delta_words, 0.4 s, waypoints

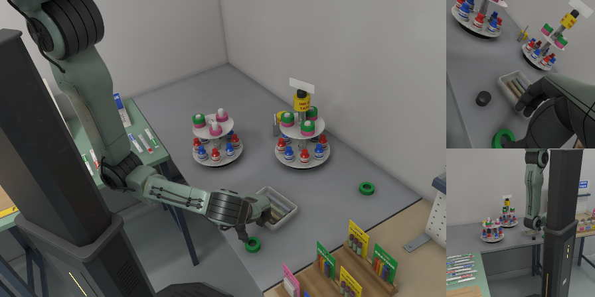R -36 822 658, 0 100 2, 50 -2 86, 57, tips 19 18 149, 30 94 150, 8 94 150, -13 48 80. Base. Camera 893, -9 62 78, 99 14 0

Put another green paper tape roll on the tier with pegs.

R left 4 down 9 near 16 tipnear 1m500500500r500500500 B500500500
